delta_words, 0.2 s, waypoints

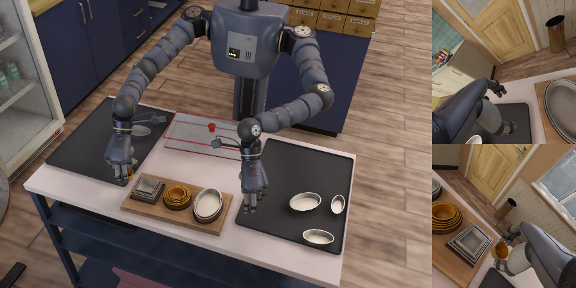R -278 937 875, 0 100 0, -15 0 -99, 35, tips 15 21 124, 24 71 126, 6 71 125, -10 42 56, -22 42 51. L 111 936 765, 0 100 0, -13 0 99, 64, tips 15 -7 124, 24 -86 125, 7 -86 125, -10 -40 66, -21 -40 59. Base. Camera 1039, 1 68 74, 100 -2 0

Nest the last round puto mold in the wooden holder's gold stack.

R left 3 away 1 tipaway 0 close 14t501511497i499495499m501495498r499500500l501499501 L left 3 up 1 away 1 tipaway 0 close 1t500499500i500500500m500500500r500500500l500500499 B500500520
